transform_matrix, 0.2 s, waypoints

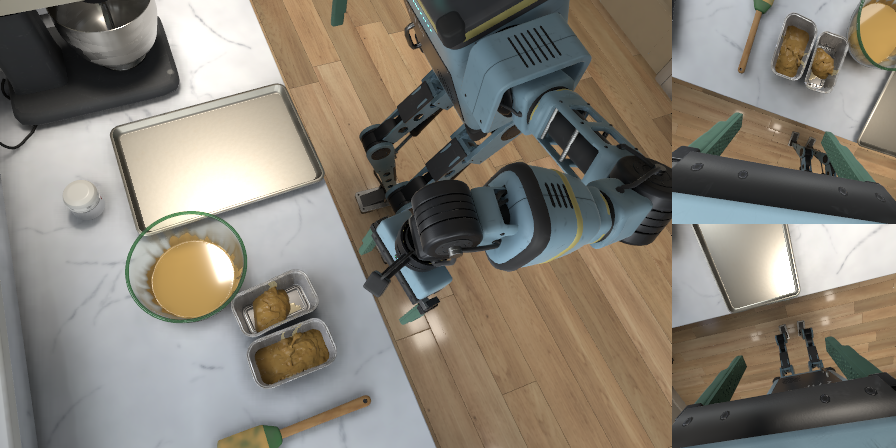R 365 22 308, 0 0 -100, 0 -100 0, 110. L 443 517 220, 17 -3 -99, 15 -99 5, 110. Camera 658 706 952, -22 -37 -90, -93 35 8
right matrix: 1.000 -0.002 0.001 0.365 -0.002 -1.000 0.002 0.022 0.001 -0.002 -1.000 0.308; gripper: 0.110
left matrix: 0.975 0.146 0.166 0.443 0.153 -0.988 -0.029 0.517 0.159 0.054 -0.986 0.220; gripper: 0.110

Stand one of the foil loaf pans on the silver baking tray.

left matrix: 0.973 0.152 0.172 0.435 0.159 -0.987 -0.028 0.552 0.166 0.055 -0.985 0.210
